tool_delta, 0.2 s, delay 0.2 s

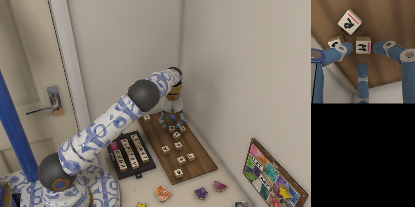R 64 886 984, 1 100 0, -86 1 51, 37, tips 0 -27 147, 23 13 146, -23 13 147. Camera 934, -1 62 79, 100 1 0

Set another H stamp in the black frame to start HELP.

R499501510500500501500t500501500i500500500m500500500
